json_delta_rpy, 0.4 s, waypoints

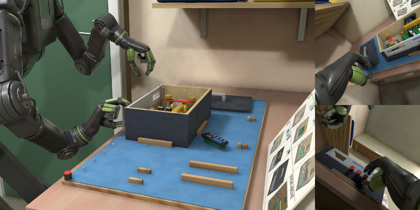R 371 -218 59, 99 -12 -3, 5 15 99, 23, tips 15 28 125, 24 66 126, 6 66 126, -10 41 62, -22 40 57. L 421 40 136, 17 -3 -98, -97 17 -18, 18, tips 15 -31 124, 24 -63 126, 6 -63 125, -10 -40 66, -22 -39 59. Base. Camera 383 -1222 390, 7 95 -29, 100 -7 -1

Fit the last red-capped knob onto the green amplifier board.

{"right": {"position": {"x": -20.3, "y": -2.4, "z": 18.5}, "rotation": {"roll": 1.0, "pitch": 2.4, "yaw": -0.5}, "grip": 0.28, "thumb": {"thumb_x": 0.0, "thumb_y": -2.1, "thumb_z": 0.0}, "index": {"index_x": -0.7, "index_y": 2.3, "index_z": 0.0}, "middle": {"middle_x": 0.0, "middle_y": 2.2, "middle_z": 0.0}, "ring": {"ring_x": 0.0, "ring_y": 0.0, "ring_z": 2.7}, "little": {"little_x": 0.7, "little_y": -1.4, "little_z": 2.2}}, "left": {"thumb": {"thumb_x": 0.0, "thumb_y": 0.3, "thumb_z": 0.0}, "index": {"index_x": 0.0, "index_y": 0.1, "index_z": 0.0}, "ring": {"ring_x": -0.1, "ring_y": 0.0, "ring_z": 0.1}, "little": {"little_x": 0.5, "little_y": 0.2, "little_z": 0.1}}, "base": {"forward": -0.1, "left": 0.1, "turn_left": 0.0}}
